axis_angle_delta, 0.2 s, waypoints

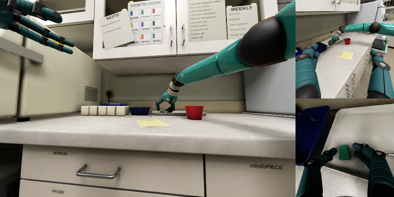R 834 -13 33, 65 33 -68, 26 -94 -21, 40, tips 0 -28 145, 12 27 146, -12 31 146. L 384 244 234, 62 -77 -14, -79 -60 -13, 126, tips 0 75 145, 12 -74 147, -12 -74 147. Camera 182 10 65, 99 12 7, 12 -99 0

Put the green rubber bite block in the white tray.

right position: -0.6 -0.2 1.7; rotation: 0.84 0.53 -0.10 0.1; gripper: 4.4; thumb: 0.0 -0.1 0.0; index: 0.0 0.0 0.0; middle: 0.0 0.7 0.1
left position: 0.0 0.0 0.0
